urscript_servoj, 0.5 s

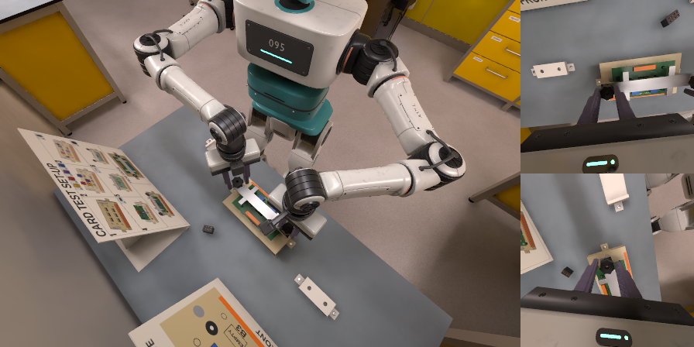R joints 93 2 -91 79 -87 90 -155, 445 59 109, 0 0 -100, -80 61 0, 43. L joints 82 49 -76 96 -94 99 36, 486 259 109, 0 0 -100, -18 -98 0, 31. Torso joints 373. Base. Camera 679 283 754, -40 -25 -88, -54 84 1
servoj([1.6311, 0.0311, -1.5826, 1.3831, -1.5106, 1.5687, -2.7103]) # right
rq_move(170) # right
servoj([1.4341, 0.8477, -1.3193, 1.6823, -1.6477, 1.7282, 0.6355]) # left
rq_move(192) # left
set_torso([0.373])
set_base([0.000, 0.000, 0.0000])

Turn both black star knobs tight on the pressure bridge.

servoj([1.6313, 0.0327, -1.5829, 1.3831, -1.5101, 1.5684, -2.7087]) # right
rq_move(198) # right
servoj([1.4362, 0.8455, -1.3218, 1.6797, -1.6460, 1.7266, 0.3344]) # left
rq_move(200) # left
